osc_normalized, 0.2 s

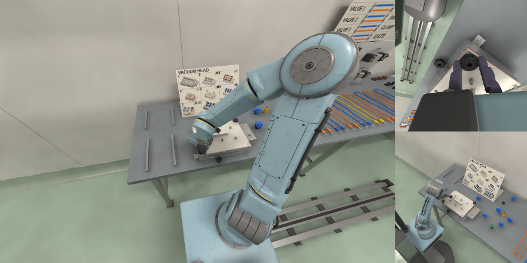R 353 65 79, 0 1 -100, 67 74 1, 29. Base. Camera 16 168 625, 65 -14 -75, -21 -98 0

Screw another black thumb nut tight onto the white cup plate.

[-0.020, 0.026, 0.000, 0.000, 0.001, -0.476, 0.42, 0.000, 0.000, 0.000]
